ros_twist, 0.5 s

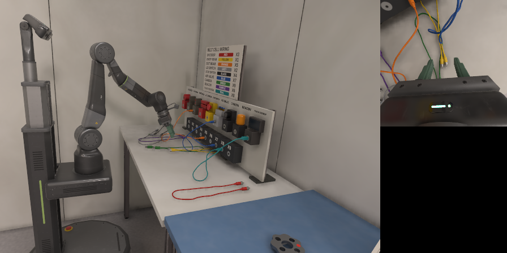R 516 -5 925, 40 -16 -90, -35 -94 1, 52. Base. Camera 106 -1295 1328, 36 90 -25, 93 -35 7

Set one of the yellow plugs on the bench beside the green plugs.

twist: {linear: {x: 0.000, y: 0.007, z: -0.015}, angular: {x: 0.00, y: 0.00, z: 0.00}}
gripper: {position: 0.052}
cmd_vel: {linear: {x: 0.000, y: 0.000}, angular: {z: 0.000}}
